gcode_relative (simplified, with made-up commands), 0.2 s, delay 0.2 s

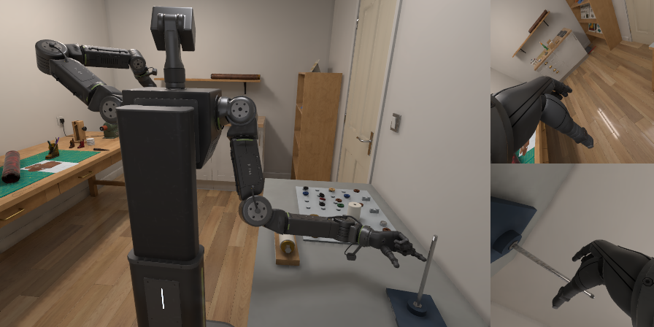R -133 -705 141, -93 -36 -2, 36 -93 7, 51, tips 13 -7 104, 13 78 106, 5 36 62, -8 34 55, -18 33 50. L 442 265 485, 0 0 -100, -100 0 0, 81, tips 13 10 103, 18 -89 104, 3 -89 105, -11 -90 102, -24 -88 86. Base. Camera -825 -333 626, 94 12 -31, 13 -99 2

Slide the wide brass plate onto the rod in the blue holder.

T1 G91 G1 X11.1 Y5.1 Z-0.5 A-3.9 B-5.8 C-3.4 S39.6
T1 M100 (thumb) 0.1 -0.5 0.4
T1 M100 (index) 0.0 -3.6 -0.1
